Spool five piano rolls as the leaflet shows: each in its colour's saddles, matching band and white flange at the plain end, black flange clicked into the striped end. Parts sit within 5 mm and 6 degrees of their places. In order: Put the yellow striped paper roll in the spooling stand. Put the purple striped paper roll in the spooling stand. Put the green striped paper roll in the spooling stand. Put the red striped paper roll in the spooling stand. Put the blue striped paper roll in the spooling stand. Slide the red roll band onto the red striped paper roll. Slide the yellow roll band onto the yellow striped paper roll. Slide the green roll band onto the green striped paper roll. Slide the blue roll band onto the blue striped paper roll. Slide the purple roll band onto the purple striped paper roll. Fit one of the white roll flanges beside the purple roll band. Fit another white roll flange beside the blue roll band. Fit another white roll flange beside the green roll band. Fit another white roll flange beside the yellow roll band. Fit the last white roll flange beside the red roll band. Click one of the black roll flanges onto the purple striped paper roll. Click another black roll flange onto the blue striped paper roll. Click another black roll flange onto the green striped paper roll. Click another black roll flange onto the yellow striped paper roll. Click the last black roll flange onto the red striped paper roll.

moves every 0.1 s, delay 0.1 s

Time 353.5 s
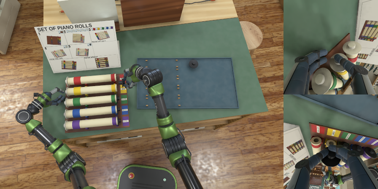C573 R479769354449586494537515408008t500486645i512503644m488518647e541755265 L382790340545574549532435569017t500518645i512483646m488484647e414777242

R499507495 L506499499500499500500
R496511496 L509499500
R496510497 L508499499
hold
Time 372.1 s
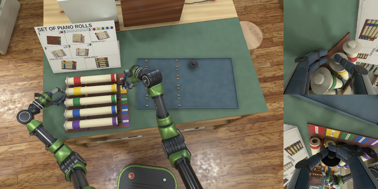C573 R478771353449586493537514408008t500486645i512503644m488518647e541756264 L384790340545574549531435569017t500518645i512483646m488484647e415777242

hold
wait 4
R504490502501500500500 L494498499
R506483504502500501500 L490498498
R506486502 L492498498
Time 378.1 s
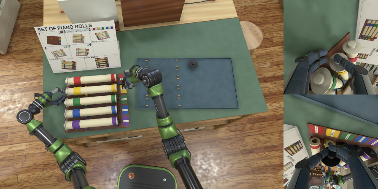C573 R478771353449586493536514408008t500486645i512503644m488518647e541756264 L384790340545574549531435569017t500518645i512483646m488484647e415777242

hold
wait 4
R503490502502500500500 L495499498
R506483504 L490499498
R506486502 L493498498
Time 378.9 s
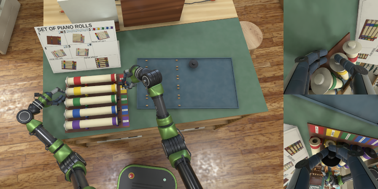C573 R479770353449586494536515408008t500486645i512503644m488518647e541756264 L383790340545575549531435569017t500518645i512483646m488484647e415777242

R504496497499500500500 L500498498
R500507495 L506499499
R496512496 L509499500
R496510497 L508499500
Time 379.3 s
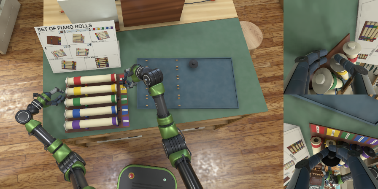C573 R479769353449586493536514408008t500486645i512503644m488518647e541755265 L383790340545574549531435569017t500518645i512483646m488484647e414777242

hold
hold
hold
hold
hold
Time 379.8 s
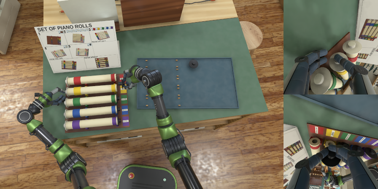C573 R478772353449586493536514408008t500486645i512503644m488518647e541756264 L384790340545574549531435569017t500518645i512483646m488484647e415777242

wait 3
R503490502501500500500 L495499498
R506483504502499501500 L490499498
R506486502501500501500 L492498498
R504496497499500500500 L499498498
R500507495 L506499499
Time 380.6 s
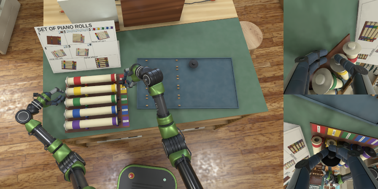C573 R479768354449586494537515408008t500486645i512503644m488518647e541755265 L382790340545574549532435569017t500518645i512483646m488484647e414776242

R496511495 L509499499
R496510496 L508499500
hold
hold
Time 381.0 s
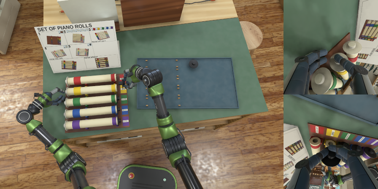C573 R479771353449586493537514408008t500486645i512503644m488518647e541756264 L384790340545574549531435569017t500518645i512483646m488484647e415777242

hold
hold
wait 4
R503490502501500500500 L495499498
R506483505502500501500 L490498497
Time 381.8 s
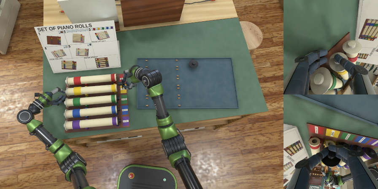C573 R478771353449586493537514408008t500486645i512503644m488518647e541756264 L384790340545574549531435569017t500518645i512483646m488484647e415777242

R506486502501500500500 L492498498
R504496497499500500500 L499498499
R500506495 L506499499
R496512495 L509499499
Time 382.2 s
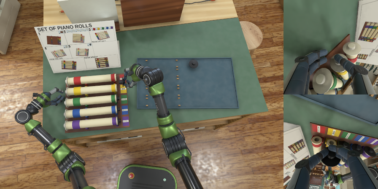C573 R479768354449586494537515408008t500486645i512503644m488518647e541755265 L382790340545574549531435569017t500518645i512483646m488484647e414776242

R496510497 L508499499
hold
hold
hold
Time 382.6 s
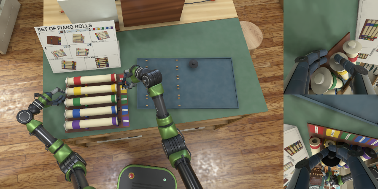C573 R478771353449586493537514408008t500486645i512503644m488518647e541756264 L384790340545574549531435569017t500518645i512483646m488484647e415777242

hold
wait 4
R504490502501500500500 L495499499
R506483504502500501500 L490499498
R506486502501500500500 L492499498
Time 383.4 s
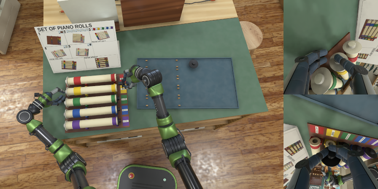C573 R479770354449586493537514408008t500486645i512503644m488518647e541756264 L383790340545574549531435569017t500518645i512483646m488484647e415777242

R504496497499500500500 L499499499
R499506494 L506499499
R496511495 L509498500
R496510496 L508498499
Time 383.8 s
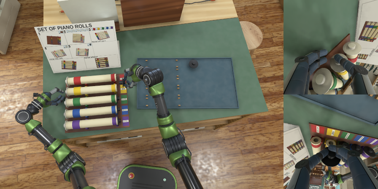C573 R479769353449586493536514408008t500486645i512503644m488518647e541755265 L383790340545574549531435569017t500518645i512483646m488484647e414776242

R498506498
L503499499
hold
hold
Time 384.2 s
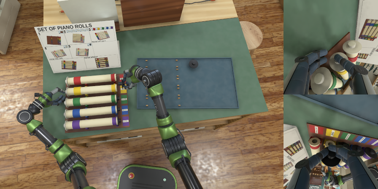C573 R478772353449586493537514408008t500486645i512503644m488518647e541756264 L384790340545574549531435569017t500518645i512483646m488484647e415777242

hold
Rm500491497
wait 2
R504490502502500500500 L494498498
R506483504 L490498498
R506486502 L492498498
R504496497499500500500 L500499499
